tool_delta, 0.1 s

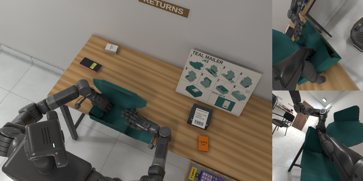R 49 1451 647, -55 80 22, -64 -58 51, 28, tips 54 105 72, 27 144 96, 4 153 102, -18 145 97, -39 124 83. L -140 1432 762, -4 97 25, -89 -15 42, 77, tips 15 1 124, 21 -92 125, 4 -91 126, -12 -86 121, -27 -89 109. Base. Camera 2257, 4 85 53, 100 -5 0

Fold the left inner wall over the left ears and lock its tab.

R495495509502500501502t501498502i500500500m500500500r500500500l496494506 L501501504499500500498t500499500i501501500m500501500r500500500l500499500 B500500500
